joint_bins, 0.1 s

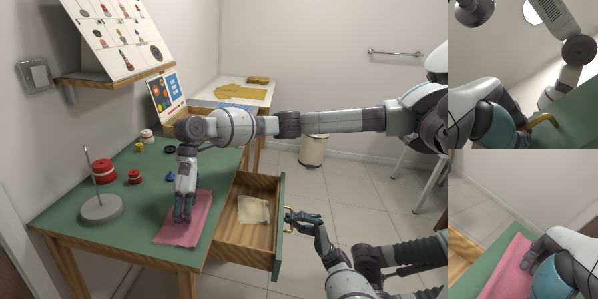R joints 110 10 -66 65 92 -76 -45, 835 165 823, 0 -1 -100, -8 100 -1, 58, tips 21 19 153, 30 97 155, 6 98 155. L joints 60 33 -93 109 -113 -99 103, 507 11 718, 98 1 18, 18 -1 -98, 0, tips 22 -51 153, 29 -64 154, 6 -60 154. Torso joints 285. Base. Camera 611 691 1359, 19 -85 -49, -97 -24 3

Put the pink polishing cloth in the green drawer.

128 128 128 128 128 128 128 124 128 128 128 128 128 128 128 128 128 128 128 128 128 128 128 128 0 128 128 128 128 128 128 128 128 128 128 128 128 128
